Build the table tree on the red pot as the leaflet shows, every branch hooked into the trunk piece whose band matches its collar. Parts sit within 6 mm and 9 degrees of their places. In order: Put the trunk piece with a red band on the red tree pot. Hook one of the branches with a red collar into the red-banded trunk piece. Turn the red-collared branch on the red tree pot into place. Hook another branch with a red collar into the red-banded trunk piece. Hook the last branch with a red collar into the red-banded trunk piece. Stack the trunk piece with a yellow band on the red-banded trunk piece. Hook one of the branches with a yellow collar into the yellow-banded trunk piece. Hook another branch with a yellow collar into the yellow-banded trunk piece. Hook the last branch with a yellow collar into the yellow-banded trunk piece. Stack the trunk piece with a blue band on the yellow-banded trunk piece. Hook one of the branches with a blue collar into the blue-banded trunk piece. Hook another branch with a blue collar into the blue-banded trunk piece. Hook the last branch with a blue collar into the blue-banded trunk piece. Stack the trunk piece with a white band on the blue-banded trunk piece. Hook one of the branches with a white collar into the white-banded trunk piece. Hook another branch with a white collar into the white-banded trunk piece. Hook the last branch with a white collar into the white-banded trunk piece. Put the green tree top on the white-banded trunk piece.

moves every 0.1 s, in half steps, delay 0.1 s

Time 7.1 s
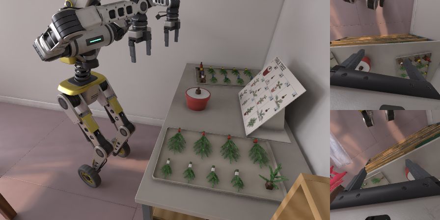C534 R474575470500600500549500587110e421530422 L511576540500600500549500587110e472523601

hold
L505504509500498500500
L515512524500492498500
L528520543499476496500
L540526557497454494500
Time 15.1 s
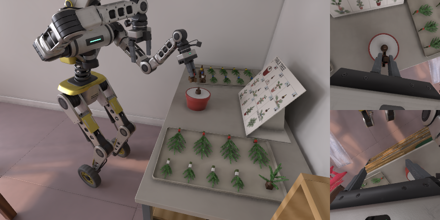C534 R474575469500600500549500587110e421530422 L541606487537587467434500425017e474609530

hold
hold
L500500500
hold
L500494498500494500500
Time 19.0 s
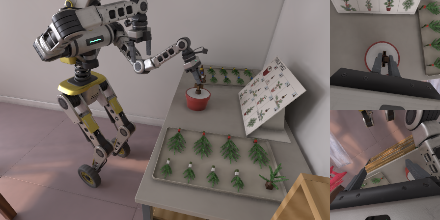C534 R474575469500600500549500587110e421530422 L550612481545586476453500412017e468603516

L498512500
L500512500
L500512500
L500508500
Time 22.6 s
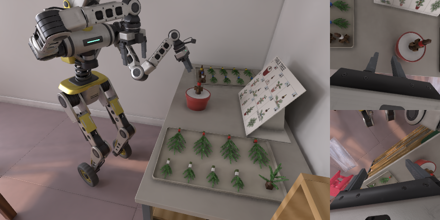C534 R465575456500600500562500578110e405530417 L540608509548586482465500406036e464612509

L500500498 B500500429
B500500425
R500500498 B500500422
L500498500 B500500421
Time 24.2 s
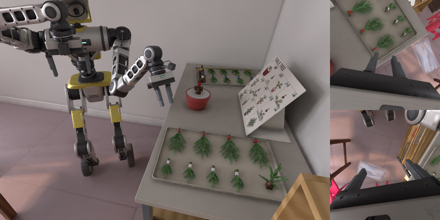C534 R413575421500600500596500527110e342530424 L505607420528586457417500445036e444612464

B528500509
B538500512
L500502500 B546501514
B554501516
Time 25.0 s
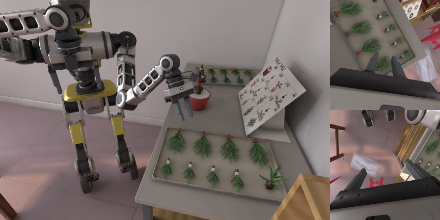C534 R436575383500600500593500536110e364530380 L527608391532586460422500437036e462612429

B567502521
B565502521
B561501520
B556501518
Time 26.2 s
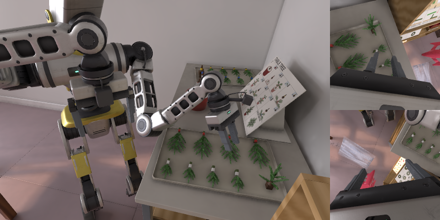C534 R466575342500600500589500546110e396530331 L557608359536586464430500429036e488612391

hold
hold
hold
L511502509504508498500
L524506517511516495500
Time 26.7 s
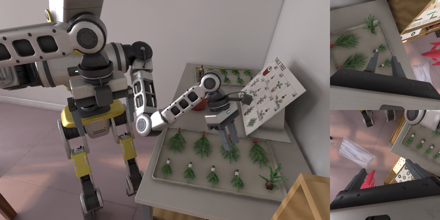C534 R466575342500600500589500546110e396530331 L557608359536586464429500429036e488612391

L531508524521532491500e529496504
L529508525529546488500
L527508523532556486500e538500515
L525508521536560485489e527492505
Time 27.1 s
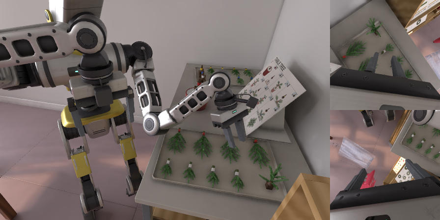C534 R467575342500600500589500546110e396530331 L564610365533589470411519458036e496612393

L523508521537562487500e515482490
L521506520535564488500e513480488
L523506519533564490500e515482490
L523506519533564492500e517482492
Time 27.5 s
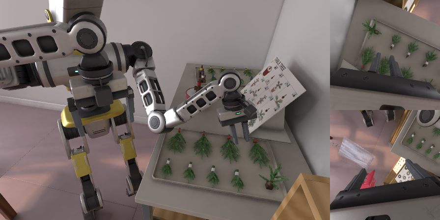C534 R467575342500600500589500546110e396530331 L569611369530593479406532509025e500608391

L523508521533566494500e518484496
L523508521533568494500e520484497
L523506521532566496500e520484499
L523506519530566498500e520484499
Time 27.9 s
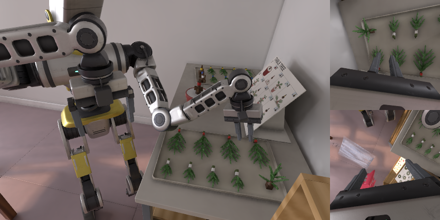C534 R467575342500600500589500546110e396530331 L574613374526596489424527560025e504605391

L523506519530568500500e522484501
L523508521531568502500e523488505
L523508521529568502500e523488505
L523508519527568505500e523488507
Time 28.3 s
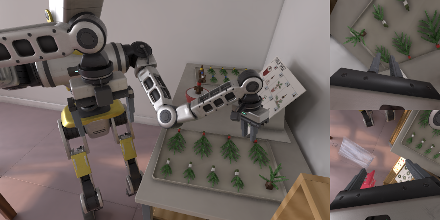C534 R467575342500600500589500546110e396530331 L579615378521598498464510593025e509602391

L523506519527568507500e525488509
L521506520525568509500e525488509
L521508522524568511500e526488511
L523508521524568511500e526490513
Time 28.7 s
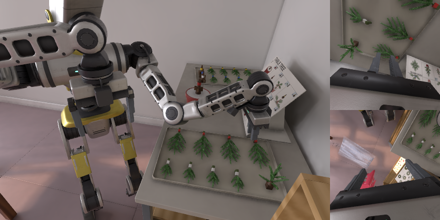C534 R467575342500600500589500546110e396530331 L584616382517598508514490599025e515599393

L523508519524570513500e526488513
L523508519522570515500e523484509
L521508522520568518500e518476500
L521508522520568518500e513472494
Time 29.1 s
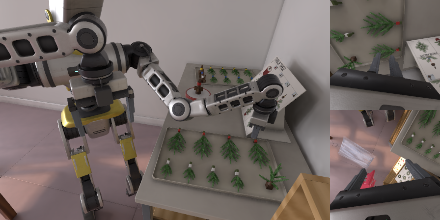C534 R467575342500600500589500546110e396530331 L589618387512598517562480576025e520595395

L521508520521568520500e513470494
L521508520519568522500e515466494
L521510520517566524500e518470502
L521510520517566524500
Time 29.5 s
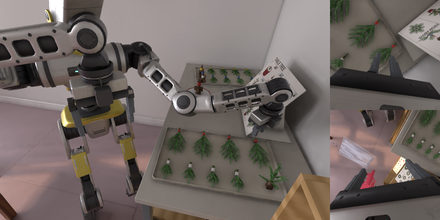C534 R467575342500600500589500546110e396530331 L593620391507596526593485533025e523588394

L523512521515566526500
L525516523513562527500
L525528525511550521500
L523538523508536515500
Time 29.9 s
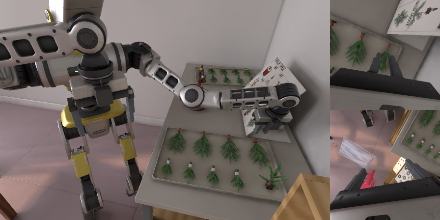C534 R467575342500600500589500546110e396530331 L599624396503594534599501488025e530586400

L514538516503518510500
L505530509500506502500
L501518504
hold
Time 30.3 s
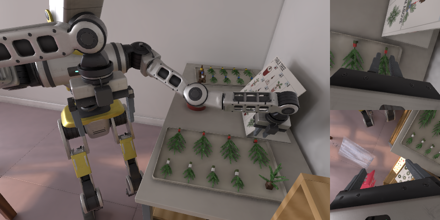C534 R467575342500600500589500546110e396530331 L600630398502593536598505480025e532586403

hold
L501518506500498500500
L503536512
L506548515500498500500
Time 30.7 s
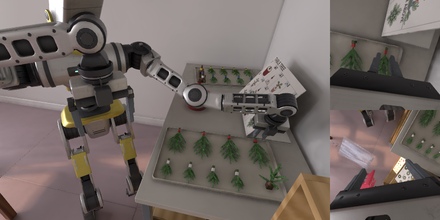C534 R467575342500600500589500546110e396530331 L601634400502593536598505481025e532588404

L504548518500496500500
L502538516
L501524510
L501512504
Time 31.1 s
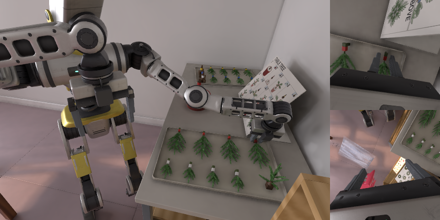C534 R467575342500600500589500546110e396530331 L602642403501593536598505483025e533591407

hold
hold
L500498500500500500475
hold
hold
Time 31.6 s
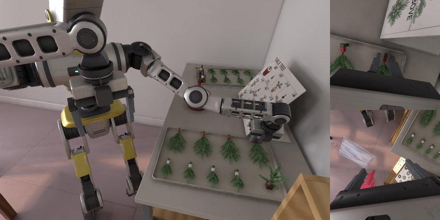C534 R467575342500600500589500546110e396530331 L602643403501593536598505483008e533591407

hold
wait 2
L500484500
L499464504500498500500
L488444520498492498500
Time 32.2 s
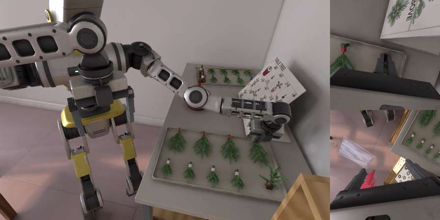C534 R467575342500600500589500546110e396530331 L602640403501593536598505483008e532591406

L475436537496484497500e473524481
L461436559493470493500e468522472
L451440577493456491500e469508466
L447446587491450493500e475486461
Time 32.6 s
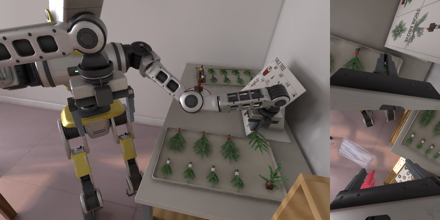C534 R467575342500600500589500546110e396530331 L596627413500595531600500499008e526595401

L443452590491448493500e483462458
L441458592493446495500e491446463
L441460594493446495500e502434471
L441460594494446497500e512420480
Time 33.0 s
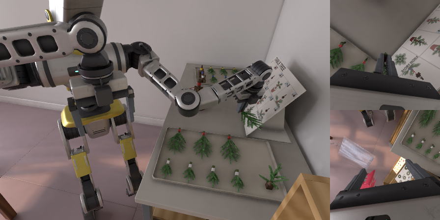C534 R467575342500600500589500546110e396530331 L584617432495597523593496537008e524585393

L441460594496446497500e519400490
L441462594496446499500e527412509
L441462594496446501500e534434526
L442464596496446501500e541444541
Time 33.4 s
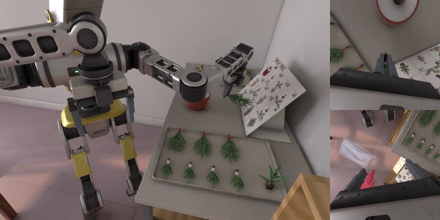C534 R466575342500600500589500546110e396530331 L571609452489598515571497571008e529567394

Re500498500 L441470594496448501500e543458551
L445480588496456501500
L450490579498466502500
L461510559500480502500
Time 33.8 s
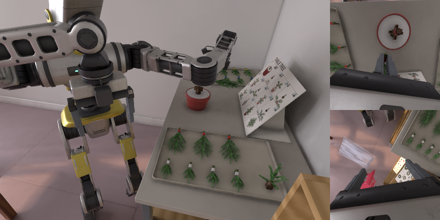C534 R467575342500600500589500546110e396530331 L559603472485599507541500591008e538561405

L475526537500492500500
L486534518
L495530507
L498518502
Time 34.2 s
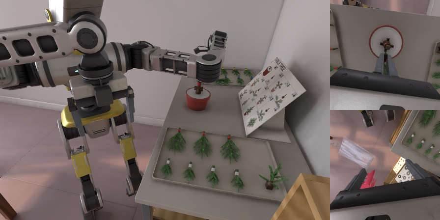C534 R467575342500600500589500546110e396530331 L554609479484599506535501594008e540563408

L500506500
hold
hold
L500502500
L498506500502500502500
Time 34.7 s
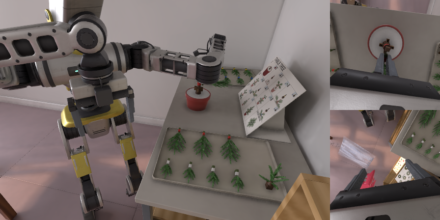C534 R467575342500600500589500546110e396530331 L554610479484599506536500593008e540563408

L496510501
L498510500
L500510500
L500512500
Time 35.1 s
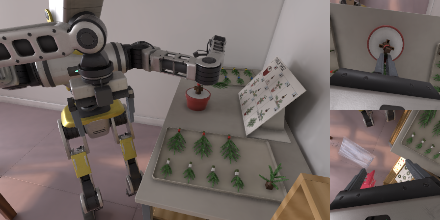C534 R467575342500600500589500546110e396530331 L554612479483598507535500593008e539565408

L500512500
L500510502
L500510500
L500510500
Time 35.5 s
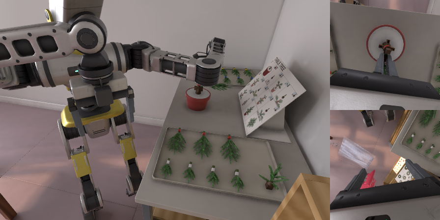C534 R467575342500600500589500546110e396530331 L554614480483598507536499593008e539566408

L500510500
L500510500
L500510500
hold
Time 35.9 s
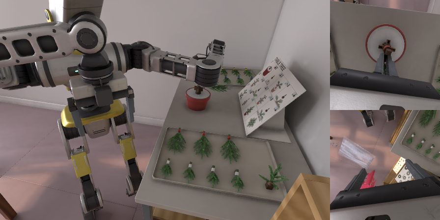C534 R467575342500600500589500546110e396530331 L554617480483598507536500593008e539566408

hold
hold
L500500500500500500517
hold
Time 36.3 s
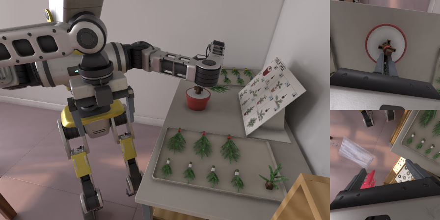C534 R467575342500600500589500546110e396530331 L554617480483598507536500593008e539566408

hold
hold
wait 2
L504486499
L504470498
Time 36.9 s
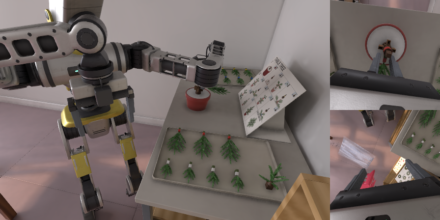C534 R467575342500600500589500546110e396530331 L554616479483598507536500593025e539566408

L501450494
L495434491
L478428485
L461430481e483448478
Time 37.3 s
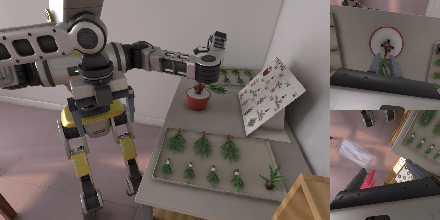C534 R467575342500600500589500546110e396530331 L552603478483598507536499593025e538561406

L455444479e479446474
L458458483
L468474488
L479484493
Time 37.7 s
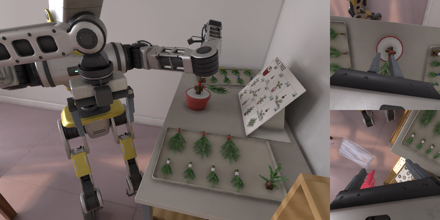C534 R467575342500600500589500546110e396530331 L544593474484598507536499593025e534553402

L489492495
hold
hold
hold
B499500497
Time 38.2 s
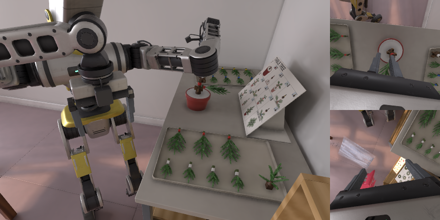C534 R467575342500600500589500546110e396530331 L542592473483598507536500593025e534553401

B499500489
B500500477
B501500464
B500500452
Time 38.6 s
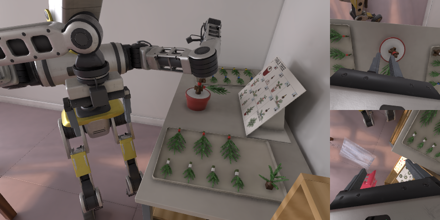C534 R462575340500600500591500542110e389530333 L544592468484598507540500592025e532553394

R498500498 L500500498 B500500443
B500500435
L500500498 B500500429
B500500425
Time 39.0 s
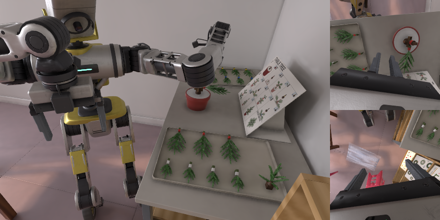C534 R445575333500600500597500525110e371530340 L549592445485598510556500583025e522553373

B500500423
L500500500 B500500423
B500500425
B500500430
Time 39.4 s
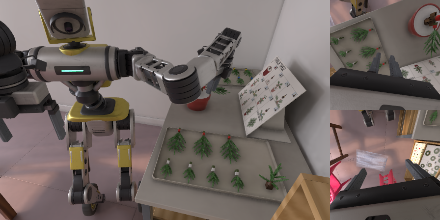C534 R422575330500600500600500502110e351530354 L548592415488598514573499568025e506553351

B500500436
B500500444
B500500454
B500500465
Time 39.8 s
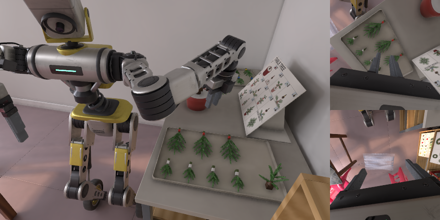C534 R403575332500600500599500483110e339530367 L543592391491598516585499553025e491553338

L502500502 B500500477
R502500500 B500500490
L502500504 B496500498
L500500502 B487500501
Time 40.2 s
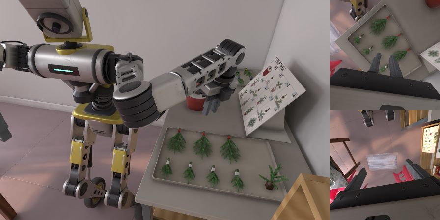C534 R397575333500600500597500478110e337530371 L540592384492598516588499548025e488553335

B476500500
B466500500
B456500500
B448500500
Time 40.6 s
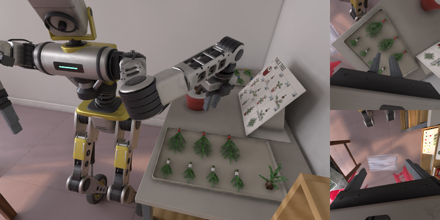C534 R400575344500600500598500478110e340530384 L543592396492598516587499548025e491553349

B442500499
B438500499
B435500500
B433500500
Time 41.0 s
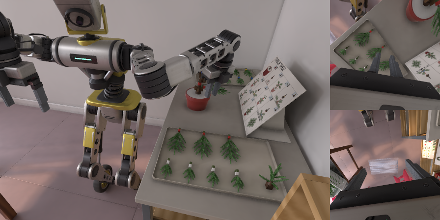C534 R406575369500600500597500478110e346530410 L549592421492598516588499548025e497553374

B433500500
B435500500
B440500500
B445500500
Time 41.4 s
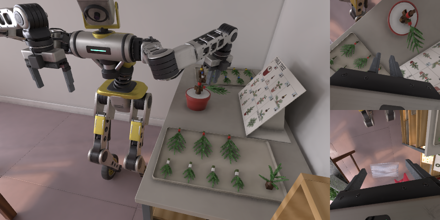C534 R412575397500600500598500478110e352530438 L555592449492598516588500548025e503553402

B452500500
B461500500
B471500499
B481500499
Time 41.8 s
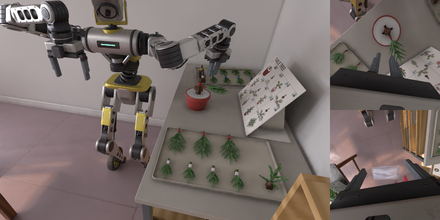C534 R417575417500600500597500478110e356530455 L560592468492598516588500548025e507553419

R500502498 B491500500
hold
hold
hold
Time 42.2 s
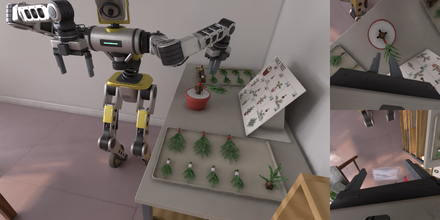C534 R417575420500600500597500478110e356530457 L560592471492598516588500548025e507553421

hold
hold
B500500502
B500500506
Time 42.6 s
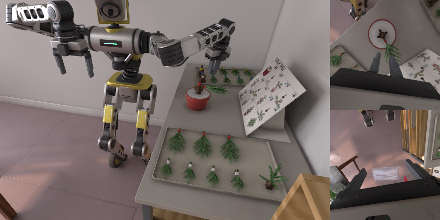C534 R417575420500600500598500478110e356530457 L560592471492598516587500548025e507553421

B500500512
B500500517
B500500522
B500500528
